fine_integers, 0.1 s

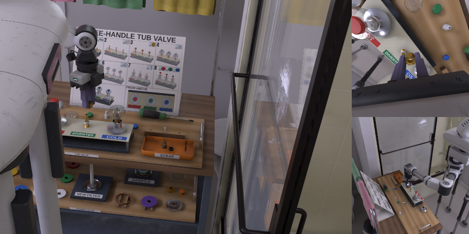R 609 -201 986, 1 1 -100, 83 -56 0, 21. Base. Camera -644 -339 1700, 85 -10 -52, -8 -99 7
60880,-20130,98579,-27741,-14698,-131,2127,0,0,0

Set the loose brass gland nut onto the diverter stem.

58680,-19728,99479,-25984,-17471,-57,1536,-8,3,0
